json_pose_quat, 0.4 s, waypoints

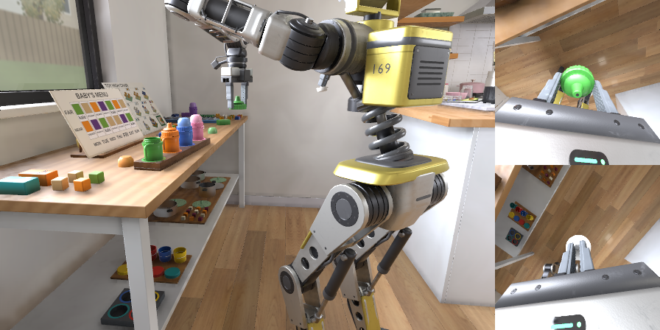R 428 -218 1062, 37 7 -93, 18 -98 0, 10. L 420 180 991, 0 0 -100, 34 -94 0, 59. Base. Camera -517 694 1061, 83 -49 -26, -51 -86 0
{"right": {"position": [0.428, -0.218, 1.062], "rotation": [0.019, -0.977, -0.090, -0.190], "gripper": 0.010}, "left": {"position": [0.420, 0.180, 0.991], "rotation": [0.001, 0.985, 0.174, 0.001], "gripper": 0.059}, "base": [0.000, 0.000, 0.000]}

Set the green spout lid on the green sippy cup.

{"right": {"position": [0.427, -0.219, 1.062], "rotation": [0.019, -0.977, -0.089, -0.191], "gripper": 0.000}, "left": {"position": [0.419, 0.181, 0.991], "rotation": [0.000, 0.985, 0.175, 0.001], "gripper": 0.051}, "base": [0.038, 0.005, 0.234]}
